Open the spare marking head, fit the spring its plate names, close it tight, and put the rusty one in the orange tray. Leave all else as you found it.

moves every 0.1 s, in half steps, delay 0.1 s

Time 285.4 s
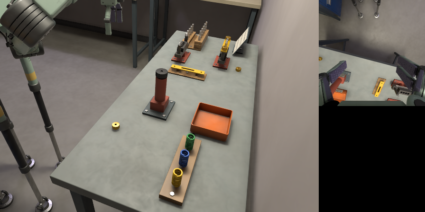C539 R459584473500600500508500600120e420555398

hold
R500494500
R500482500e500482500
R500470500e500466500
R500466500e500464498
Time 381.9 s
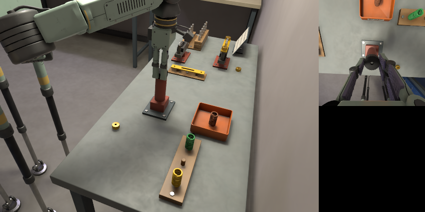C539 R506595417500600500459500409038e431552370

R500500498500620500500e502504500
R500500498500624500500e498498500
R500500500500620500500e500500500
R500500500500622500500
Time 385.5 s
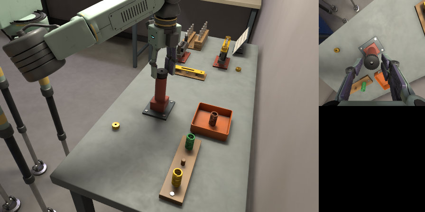C539 R506595416500600500574500567050e435561368

R500500500500428500460
R500500500500472500460
R500500500500496500460
R500500500500500500490
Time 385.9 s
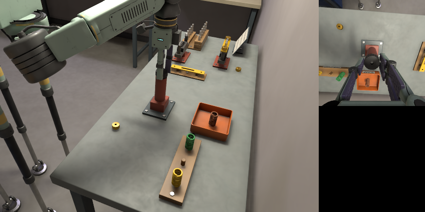C539 R506595416500600500528500596039e435562368

R500500500500500500490
R500500500500500500490
hold
R500500500500508500500
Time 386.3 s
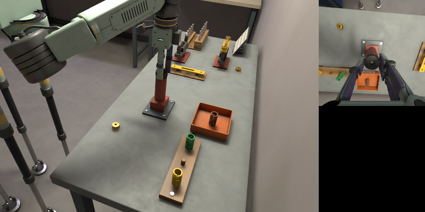C539 R506595416500600500528500596038e435562368

R500500500500550500500
R500500500500596500500e481460508
R500500500500618500500
R500500500500622500500
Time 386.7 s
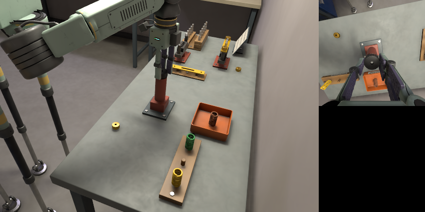C539 R506595416500600500560500580038e433558368

R500500500500620500500e495482506
R500500500500620500500e498494502
R500500500500620500500e502498502
R502500502500624500500e502502500
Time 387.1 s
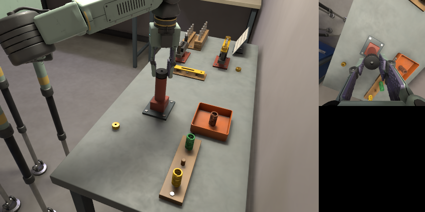C539 R506595416500600500600500504038e431553370

R502500500500622500500e502498502
R502500500500622500500e502502500
R502500500500622500500e500498502
R502500500500620500500e502502500
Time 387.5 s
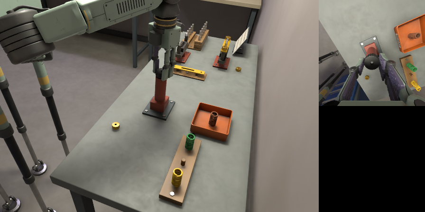C539 R506595416500600500564500423038e431553370

R502500500500624500500e502502500
R502500500500624500500e500498500
R502500500500620500500e502502500
R502500498500622500500e498498500
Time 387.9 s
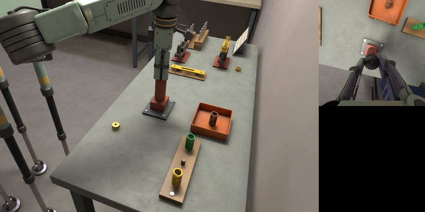C539 R506595417500600500481500402038e431552370

R502500498500620500500e500502500
R502500498500624498500e498500500
R502500498500626500500e500500500
R500500502500618500500e498496500
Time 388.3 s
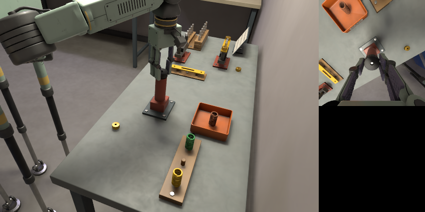C539 R506595416500600500412500452038e431553370

R499500506500576500490
R500500500500530500490
R500500502502508500490
R500500502500502500490
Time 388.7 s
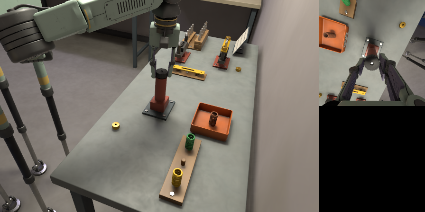C539 R506595416500600500400500506038e431552370

R500500502500502500500e502506498
hold
hold
R500500502500552500500
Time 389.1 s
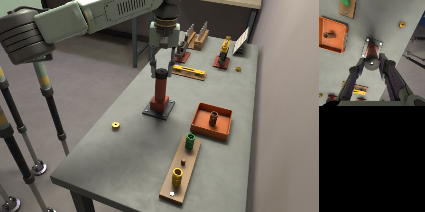C539 R506595416500600500400500506038e431553370

R500500502500594500500e496492502
R502500500500576498490
R500500500502530500490
R500500500500508500490
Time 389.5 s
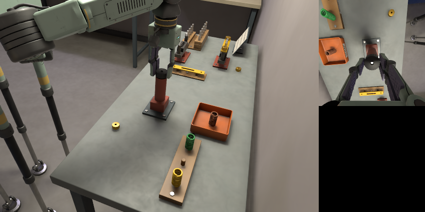C539 R506595416500600500411500546038e430551370

hold
hold
hold
R502500502500502500518
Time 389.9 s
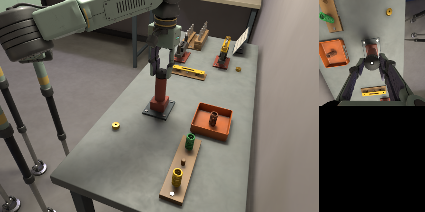C539 R506595416500600500413500549038e430551370

hold
hold
hold
hold
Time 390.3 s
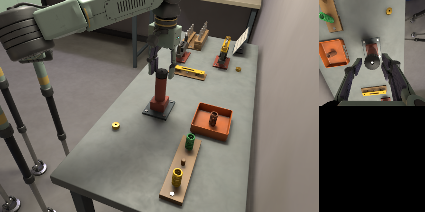C539 R506595417500600500413500549056e430551370

hold
R500492500
R500476500
R496456500
R492438501e499482510
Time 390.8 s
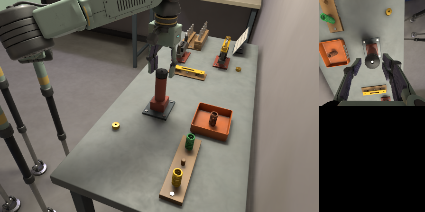C539 R506593416500600500413500550056e430550371

R476438504500494500500
R451450512500486500500
R429466518500478500524
R419480519500476500500
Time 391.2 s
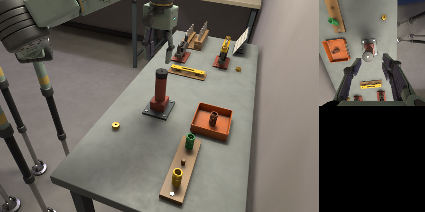C539 R501581418500600500411500545056e427546372

R425490516500478502500
R443496513500484502500
R467498509
hold
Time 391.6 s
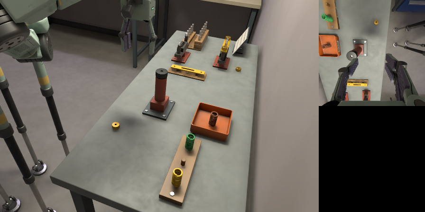C539 R486578421501600499405501531076e418546369

hold
hold
hold
R500500500500498500500
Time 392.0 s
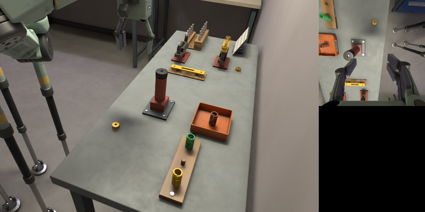C539 R484578421500600500405500531080e417546368

hold
hold
hold
hold
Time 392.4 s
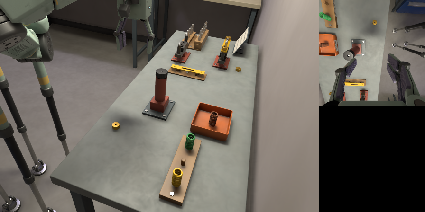C539 R484578421500600500405500530080e417546368

hold
hold
hold
hold
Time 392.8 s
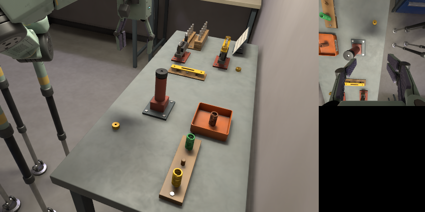C539 R484578421500600500405500530080e417546368

hold
hold
hold
hold
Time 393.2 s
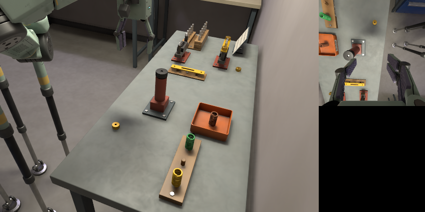C539 R484578421500600500405500530080e417546368

done
